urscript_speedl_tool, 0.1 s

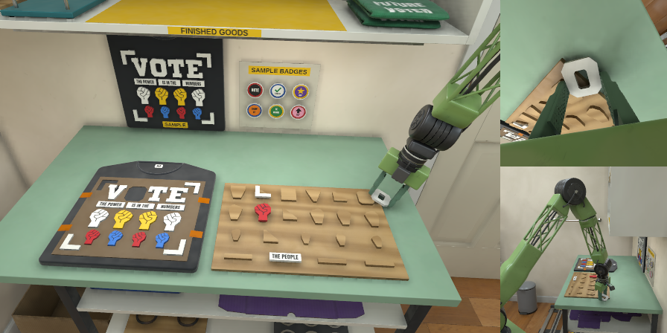R 378 632 692, -28 96 1, 80 25 -54, 49. Base. Camera 648, 1 61 80, 100 -2 0

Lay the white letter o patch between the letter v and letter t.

speedl(in_tool([-0.006, -0.015, -0.067, 0.00, 0.00, 0.00]), a=5)
rq_move(136)
set_base([0.000, 0.000, 0.00])
